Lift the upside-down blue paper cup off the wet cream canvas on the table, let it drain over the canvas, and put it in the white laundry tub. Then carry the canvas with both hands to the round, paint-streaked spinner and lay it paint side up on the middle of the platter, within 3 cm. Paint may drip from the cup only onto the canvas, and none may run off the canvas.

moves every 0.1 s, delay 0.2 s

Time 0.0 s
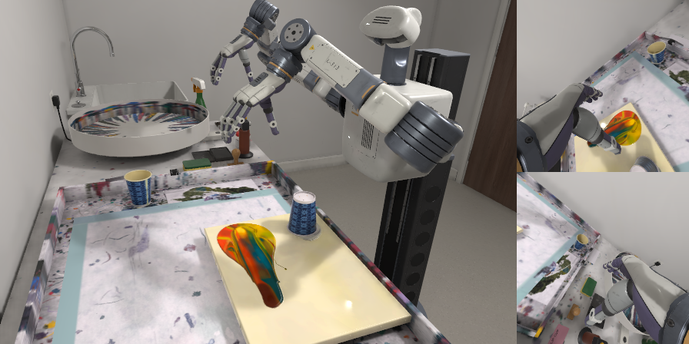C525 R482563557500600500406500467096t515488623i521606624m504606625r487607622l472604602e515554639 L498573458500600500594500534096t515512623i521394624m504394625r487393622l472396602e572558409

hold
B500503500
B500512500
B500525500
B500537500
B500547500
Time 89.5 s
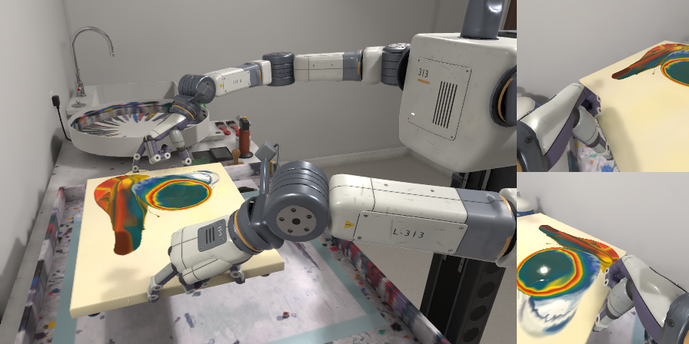C525 R448596457513591460413491452037t501485620i520538568m505537569r478607621l481535559e516553554 L479596370485590540598509518038t500515620i520462568m506463569r478393621l481465559e593560348

B501457500
B501453500
B501450500
B501446501
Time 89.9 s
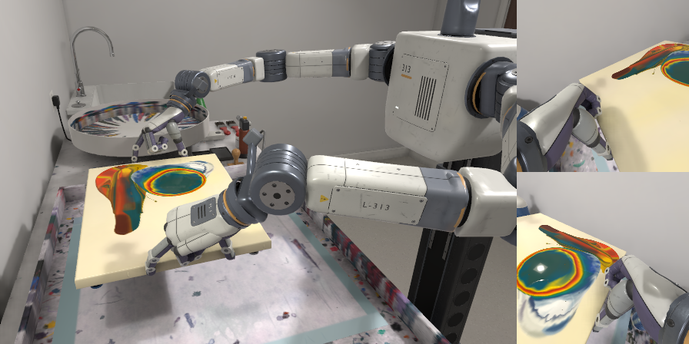C525 R442596473513591460413491452037t501485620i520538568m505537569r478607621l481535559e509553571 L474596386484591540598509518038t500515620i520462568m506463569r478393621l481465559e587560366

B501443501
L497497515 B501439501
B501436501
B501433501
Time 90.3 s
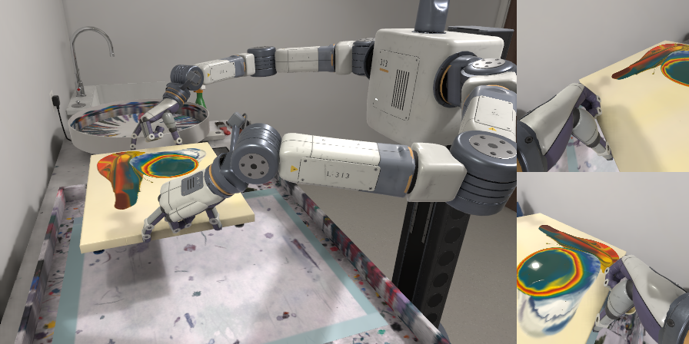C525 R434596495513591460413491452037t501485620i520538568m505537569r478607621l481535559e501553594 L466596408484590540598509519038t500515620i520462568m506463569r478393621l481465559e579560389

B501431501
B501430501
B501428501
B501427501
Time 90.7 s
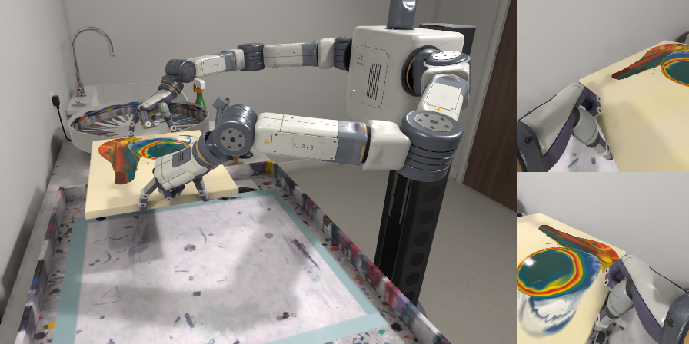C525 R425596523513591460413491452037t501485620i520538568m505537569r478607621l481535559e491553622 L457596435484591539598509519038t500515620i520462568m506463569r478393621l481465559e569560417

B501426501
B501425501
B501425501
B501425501
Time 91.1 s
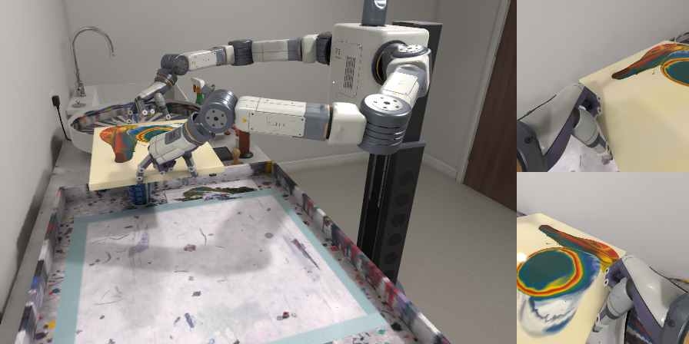C525 R414596552513591460413491451037t501485620i520538568m505537569r478607621l481535559e480553652 L447596465484591539598509519038t500515620i520462568m506463569r478393621l481465559e559560447

B501426500
B501427500
B500428501
B500429501
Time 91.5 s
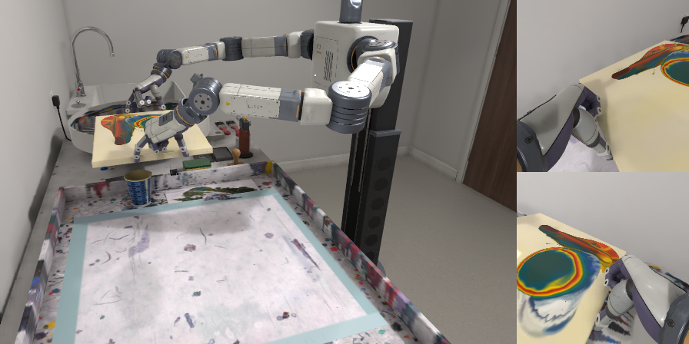C525 R403596583513591460413491451037t501485620i520538568m505537569r478607621l481535559e469553682 L436596496484591539598509519038t500515620i520462568m506463569r478393621l481465559e548560478

B501430501
B501432501
R507498487498497500500 B500435501
B500437501
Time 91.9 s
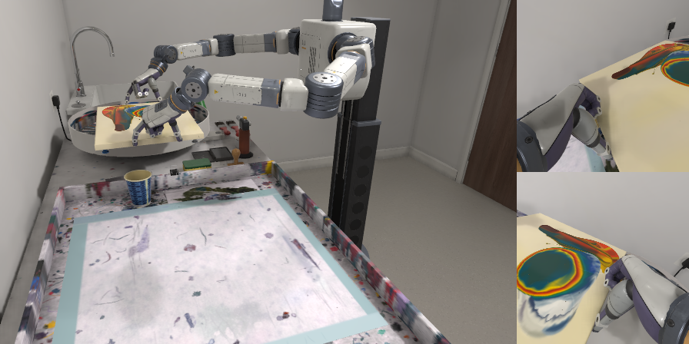C525 R393596611513591460413491451037t501485620i520538568m505537569r478607621l481535559e459553710 L426596524484591539598509520038t500515620i520462568m506463569r478393621l481465559e539560506

B501442501
B500445501
B500448500
B501451500
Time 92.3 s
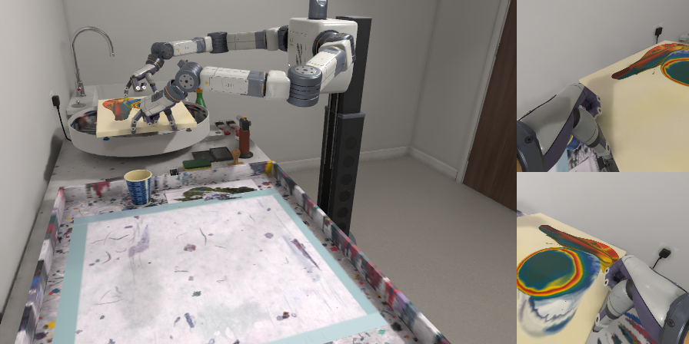C525 R384596636513591460414491451037t501485620i520538568m505537569r478607621l481535559e450553734 L417596549484591539598509520038t500515620i520462568m506463569r478393621l481465559e531560530

B500456501
B500460501
B500464500
B500469500
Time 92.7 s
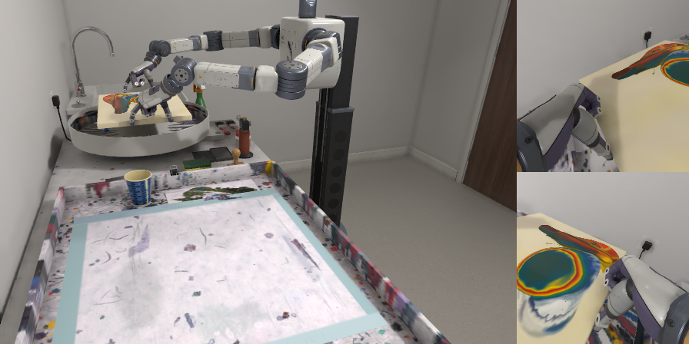C525 R377596655513591460414491450037t501485620i520538568m505537569r478607621l481535559e443553753 L411596568484591539598509520038t500515620i520462568m506463569r478393621l481465559e524560549

B500474500
B500478501
B500483500
B500488500
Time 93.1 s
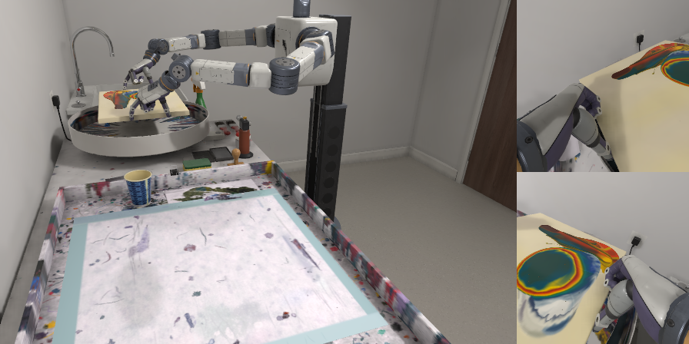C525 R373596667513591460414491450037t501485620i520538568m505537569r478607621l481535559e439553764 L406596580484591539598509520038t500515620i520462568m506463569r478393621l481465559e520560560

B500494500
hold
hold
hold
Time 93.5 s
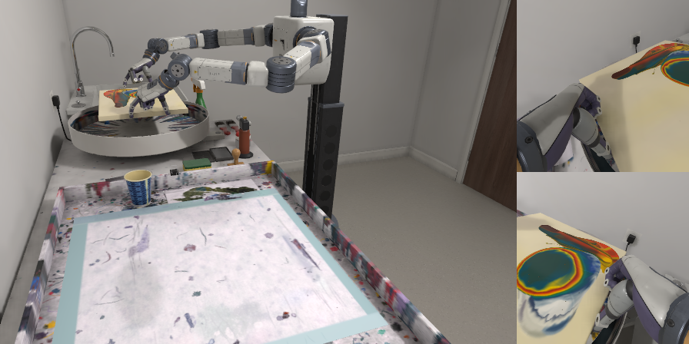C525 R372596671513591460414491450037t501485620i520538568m505537569r478607621l481535559e438553767 L405596584484591539598509520038t500515620i520462568m506463569r478393621l481465559e519560563

hold
hold
hold
hold
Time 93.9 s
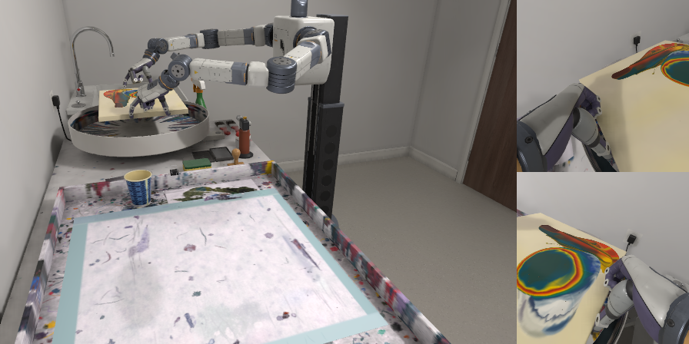C525 R372596671513591460414491450037t501485620i520538568m505537569r478607621l481535559e438553767 L405596584484591539598509520038t500515620i520462568m506463569r478393621l481465559e519560563

hold
R508501487 L497501515
R507506488 L496505515
R507512488 L496511516
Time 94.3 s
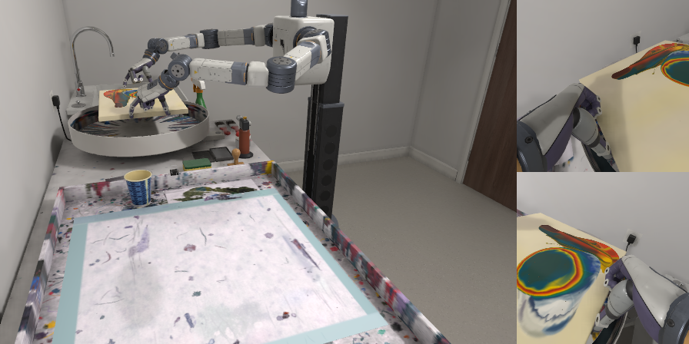C525 R372596671513591460414491450037t501485620i520538568m505537569r478607621l481535559e438553767 L405596584484591539598509520038t500515620i520462568m506463569r478393621l481465559e519560563

R506515488 L495514516
R507517487 L496518515
R507519487 L496519515
R508521486 L496521515
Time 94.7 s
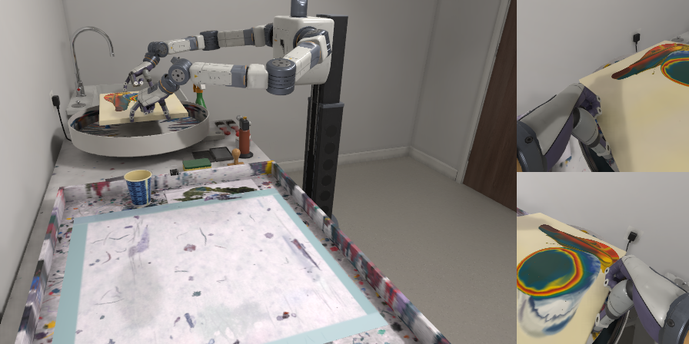C525 R371601671513591460414491450037t501485620i520538568m505537569r478607621l481535559e438556767 L405601584484591539598509520038t500515620i520462568m506463569r478393621l481465559e519563564

R508521487 L496520516
R508520486 L496520516
R508518486 L496518516
R508516486 L496516515
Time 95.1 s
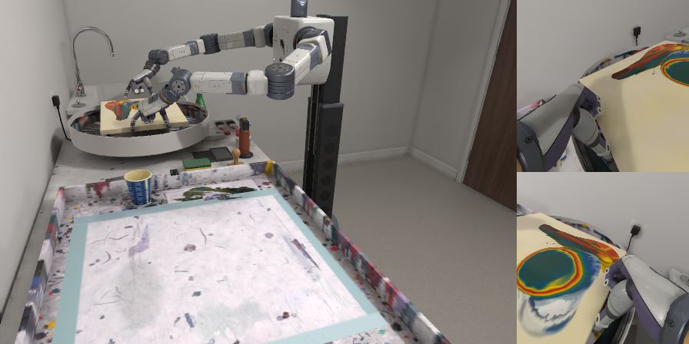C525 R371610671513591460414491450038t500485620i520538568m505537569r477607621l481535559e439561766 L405610584484591539598509520038t500515620i520462568m506463569r477393621l481465559e519567565

R508512486 L497512515
R508509486 L497508515
R508505486 L496505516
R508501486
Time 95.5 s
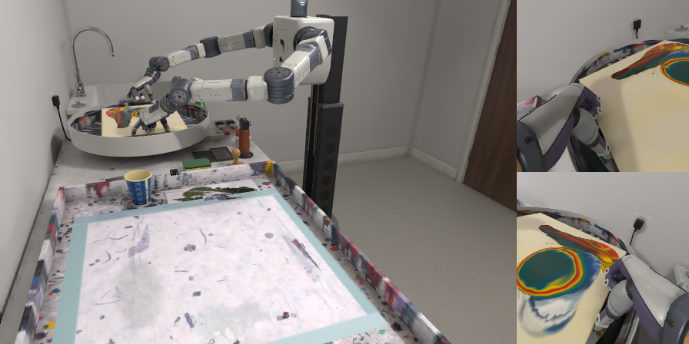C525 R371617671513591460414491450038t500485620i520538568m505537569r477607621l481535559e439564764 L405617584484591539598509520038t500515620i520462568m506463569r477393621l481465559e519570566

hold
L496499515
hold
hold
R506499491 L498499510
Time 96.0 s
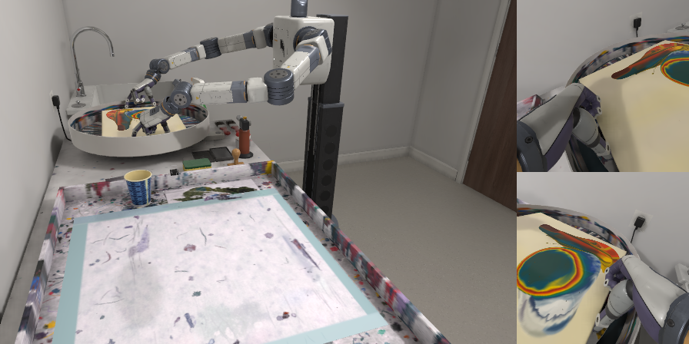C525 R371618671513591460414490450038t500485620i520538568m505537569r477608621l481535559e439564764 L405618584483591539597509520038t500515620i520462568m506463569r477393621l481465559e518570566

R504498496 L500498505
R502497500 L502497501
R501494502 L502494499
R501489501 L501489500e501492497
R501484500 L500484501e501491497
